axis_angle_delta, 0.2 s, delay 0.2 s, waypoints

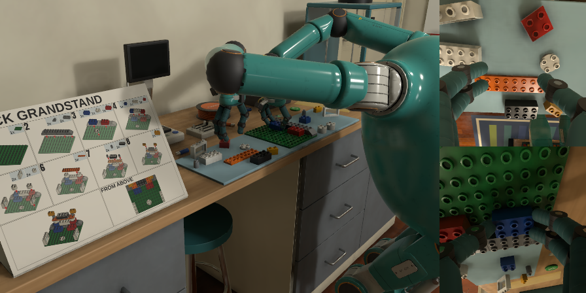R 490 10 41, 11 -36 -93, 99 -2 12, 39, tips 0 -28 145, 12 30 147, -12 26 146. L 463 272 78, 1 0 -100, 0 -100 0, 57, tips 0 38 146, 12 -36 147, -12 -37 147. Base. Camera -319 1129 494, 65 -67 -37, -72 -70 0

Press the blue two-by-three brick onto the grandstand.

right position: 0.0 0.0 -1.4; rotation: -0.99 0.10 -0.04 0.7; gripper: 2.4; thumb: 0.0 2.4 -0.9; index: 0.0 -2.2 -0.6; middle: 0.0 -1.6 -0.4
left position: 0.1 0.0 0.0; rotation: 0.68 -0.34 0.66 0.1; gripper: 5.7; thumb: 0.0 0.0 0.0; index: 0.0 0.0 0.0; middle: 0.0 0.0 0.0
base: 0.1 0.0 0.0
